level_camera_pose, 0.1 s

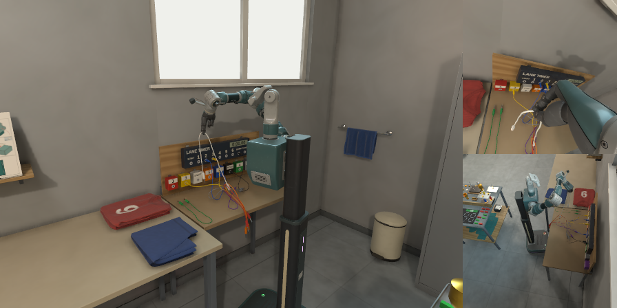R -159 291 1547, -16 99 -3, -15 0 99, 0, tips 15 40 125, 22 47 124, 8 48 125, -10 43 56, -22 42 51. Base. Camera 1556, 0 26 96, 100 0 0
R460573637484599497485500599000t500500500i500500500m500500500r500500500l500500500 B500500500

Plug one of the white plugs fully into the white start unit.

Rt503522491i499492497m498491495r499499500l501499501
